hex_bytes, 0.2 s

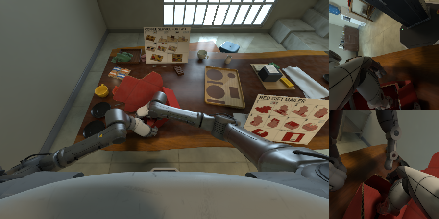R -129 716 374, 3 100 9, -99 4 -10, 44, tips 13 18 134, 25 77 135, 6 80 135, -11 82 131. L -102 643 292, 14 78 61, -78 -29 55, 64, tips 12 -11 134, 25 -91 135, 7 -91 135, -11 -92 131. Base. Head 0 57. Camera 756, 0 84 54, 100 0 0

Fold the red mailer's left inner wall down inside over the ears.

7F77E47EE8008008008FF80080080080080080080080080080080F80089D7F16FB80080080062B800800800800800800800800800800800800800800800800800
